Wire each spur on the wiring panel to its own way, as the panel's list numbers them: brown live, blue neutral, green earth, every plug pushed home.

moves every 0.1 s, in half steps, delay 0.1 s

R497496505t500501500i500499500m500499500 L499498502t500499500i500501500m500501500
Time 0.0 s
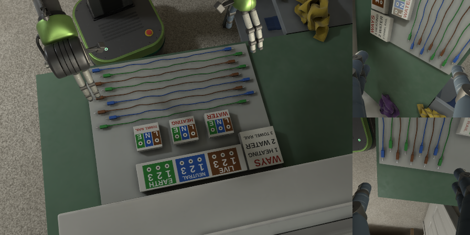C574 R440696339500600500542500409126t500425646i512574647m488574647e416610398 L556685368520588457463548580126t500575645i512426647m488426647e514622457

R500498502499502494500t500509500i500491500m500491500 L500498500495498503500t500491500i500509500m500509500
R501500498499506486500t500512500i500488500m500488500 L500500498490498509500t500488500i500512500m500512500
R506506490497514470500t500511499i500489499m500489499 L501504494476494520500t500489500i500511500m500511500
R510512483495522454500t500510499i500490499m500490499 L500508490464490531500t500489500i500511500m500511500
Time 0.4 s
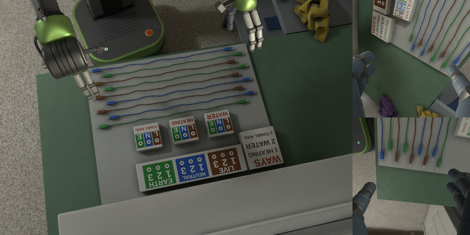C574 R441696338506600500540497408108t500437646i512562647m488562647e414611399 L556685367517586453460550577109t500564646i512438647m488438647e515623458

R515516476493532436500t500511500i500489500m500489500 L499510488448482541500t500489500i500511500m500511500
R520518471490540422500t500512500i500488500m500488500 L499508486436476550500t500489500i500511500m500511500
R519518469486548413500t500512500i500488500m500488500 L497504488426468554500t500489500i500511500m500511500
R521514466481554410500t500512500i500488500m500488500 L496500491423462557500t500489500i500511500m500511500
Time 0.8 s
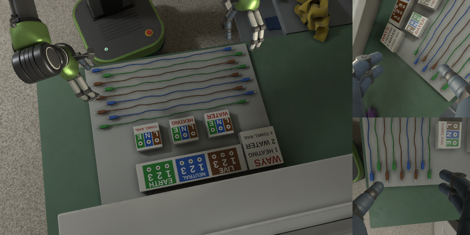C574 R445700333541591491518482403080t500451645i512548647m488548647e404617401 L555687364504571430439558555082t500550646i512451647m488451647e517629467

R518508469479560410500t500512500i500488500m500488500 L495496497423454557500t500489500i500511500m500511500
R516504472478566415500t500512500i500488500m500488500 L494492501427448556500t500489500i500511500m500511500
R513500476477572419500t500512500i500488500m500488500 L495490505431444555500t500489500i500512500m500512500
R510496479478576423500t500512500i500488500m500488500 L496488507434440554500t500488500i500512500m500512500
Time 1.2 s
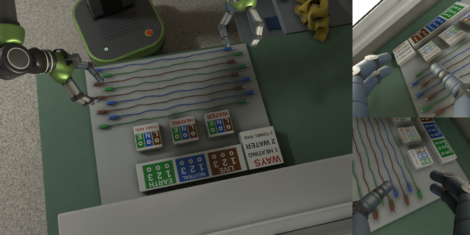C574 R449700328569562463475473407051t500465646i512534647m488534647e395628412 L554686362509540409414549514055t500537646i512464647m488464647e514636479

R507492484479580429500t500512500i500488500m500488500 L496488511440436553500t500488500i500512500m500512500
R503488485482582432500t500512500i500488500m500488500 L497488513446432549500t500487500i500513500m500513500
R497484488486584440500t500505499i500496499m500496499 L497488515453430546500t500493500i500506500m500506500
R494482491490584447500t500518494i500486496m500486496 L498490517462430542500t500487496i500510497m500510497
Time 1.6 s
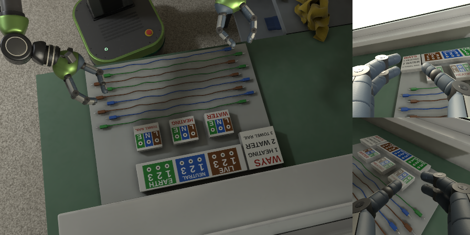C574 R450698324563531429431483430025t500479645i512521646m488521646e392638427 L554683363534518408407521470027t500523646i512478647m488478647e505642488

R490480494494582456500t500503499i500498499m500498499 L498490519473430533500t500495500i500505500m500505500
R489480498498578466500t500515494i500488496m500488496 L499492521484432526500t500489496i500509497m500509497
R488480501500574475500t500495503i500501502m500501502 L497490521493434516500t500478489i500518493m500518493
R486480503503570485500t500507498i500495499m500495499 L495490524501438506500t500497499i500503499m500503499
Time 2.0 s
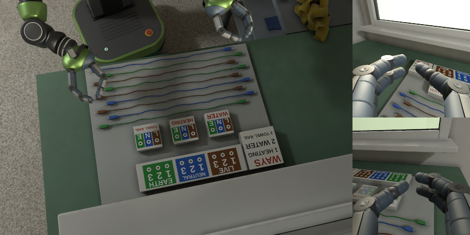C574 R448695322537519409408497461006t500490641i512513644m488513644e393642438 L554682365560515421420503440009t500512643i512486645m488486645e499644492

R487480505505566495500t500493503i500505502m500505502 L494488528509440496500t500510504i500494503m500494503
R488478509507562504500t500494503i500503502m500503502 L493482532514440491500
R487476513507558515500t500493503 L490478537516442490500t500508503
R484470518505556521500 L487476542515442493500
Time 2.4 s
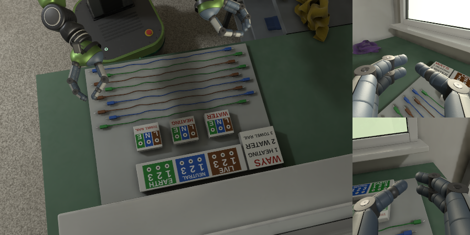C574 R446692322504521402400500496015t500484645i512516646m488516646e395645448 L554680370582516445443507418014t500516644i512485646m488485646e494645494

R479464523506556525500 L486474544512442497500t500501501
R478460528506556525500 L484472545509444504500
R477456534509556521500 L482472545507444515500
R476454538512558516500 L480472546507444523500
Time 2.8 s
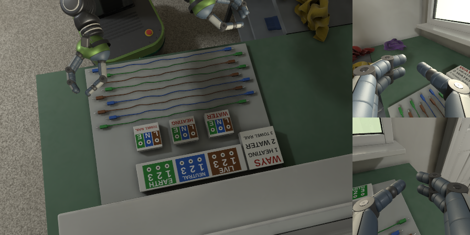C574 R442686325469523408405486529017t500483645i512516647m488516647e397645452 L552676378595520477474513404017t500518646i512484646m488484646e491644491

R475450543516560509500 L479476544506444536500
R475450545523562501500 L477478544506446546500
R479450550531564491500 L477480542509450555500
R482452554540562485500 L473482541510454563500
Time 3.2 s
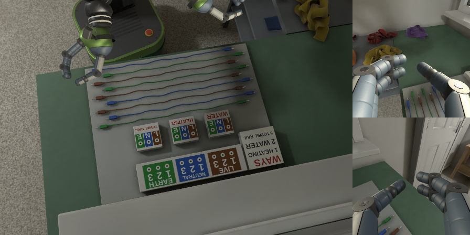C574 R437679332441531426419479555017t500483645i512516647m488516647e402644450 L549673385591540505500514401017t500518646i512484646m488484646e490643486

R486452555545558481500 L472482537513462565500
R490456554547550481500 L473482535515470564500
R494462546541540482500 L476484530513478555500
R496470536534530486500 L483486524510486543500
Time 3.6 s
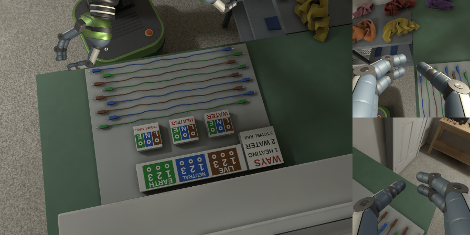C574 R435673340428550451433473569017t500483645i512516647m488516647e406643446 L545671390573564523511522403017t500518646i512484646m488484646e491641481

R495478524522518491500 L487490515506492527500
R497486513513510495500 L494494510504496516500
hold
hold
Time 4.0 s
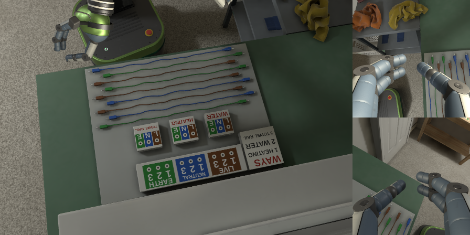C574 R435671344427559465439467572017t500483645i512516647m488516647e409641442 L543670393561574528512527404017t500518646i512484646m488484646e493640478

hold
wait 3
R497498503 L499498504
R497498505
L497498505
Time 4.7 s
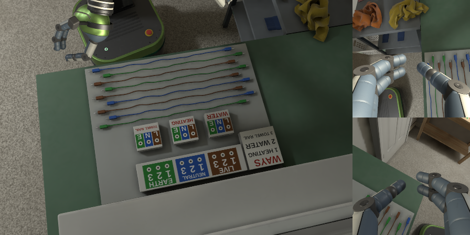C574 R435670344427559466439467572017t500483645i512516647m488516647e409641442 L543670393561574529512527404017t500518646i512484646m488484646e493640478

hold
R499498502 L499498502
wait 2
B501501499
B506505496
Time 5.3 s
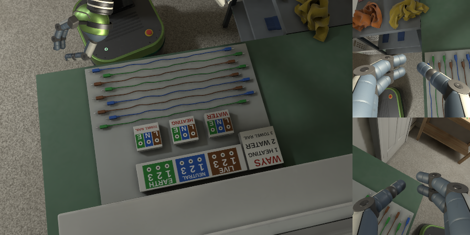C574 R434670344427559466439467572017t500483645i512516647m488516647e409641442 L543670393561574529512527404017t500518646i512484646m488484646e493640478

B515512490
B525520483
B534528477
B542534472
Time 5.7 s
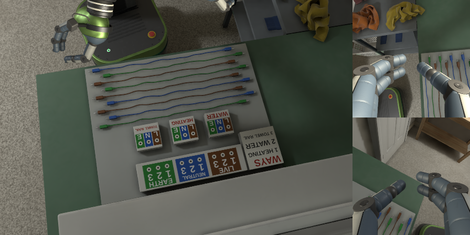C574 R435670341426559468441467574017t500483645i512516647m488516647e414641439 L545669387562574527509527404017t500518646i512484646m488484646e499639473

B547537468
B550539466
B550539466
B548538467
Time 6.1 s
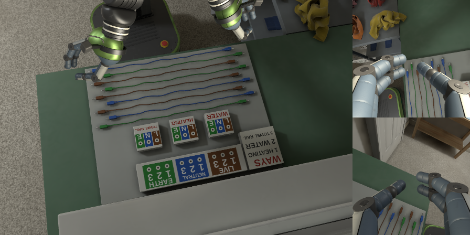C574 R445670327423559476449467580017t500483645i512516647m488516647e434641426 L559671361564574520499527404017t500518646i512484646m488484646e522640450

B544535470
B538531474
B531524479
B521517485
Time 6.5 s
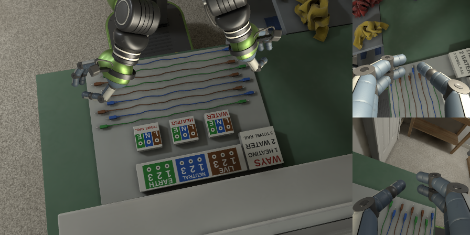C574 R449670317421559482456467583017t500483645i512516647m488516647e444641418 L565671342565574515491527404017t500518646i512484646m488484646e534640436

B511509492
hold
hold
hold
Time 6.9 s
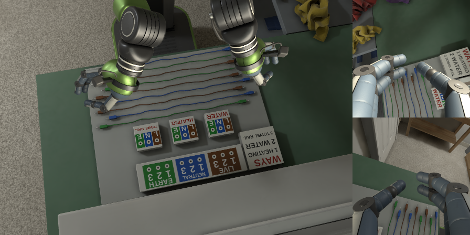C574 R450670313421559484458467585017t500483645i512516647m488516647e448641415 L567671335565574514489527405017t500518646i512484646m488484646e539640430

hold
hold
hold
hold
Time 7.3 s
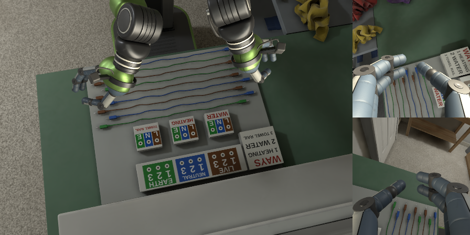C574 R449670314421559484458467585017t500483645i512516647m488516647e448641415 L566670336566574513489527404017t500518646i512484646m488484646e538640430

hold
hold
hold
hold
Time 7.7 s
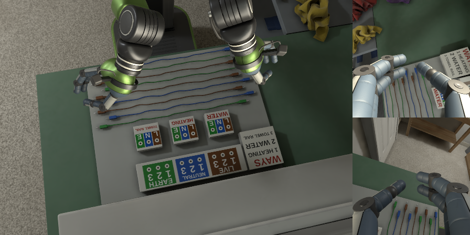C574 R450670313421559484458467585017t500483645i512516647m488516647e448641415 L567670335566574513489527404017t500518646i512484646m488484646e538640430

hold
hold
R500500502 L500502502
R499506504e501508498 L499506504e500508498
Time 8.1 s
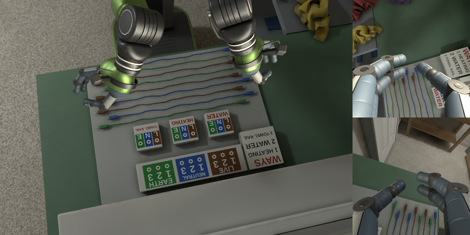C574 R450670313421559484458467585017t500483645i512516647m488516647e448641415 L567670335566574513489527404017t500518646i512484646m488484646e538640430

R499516504e501518498 L499516504e500518498
R499530502e501530498 L499528502e499530496
R500542502e501542496 L500542502e499542496
R500554500e501550496 L500554500e499550496
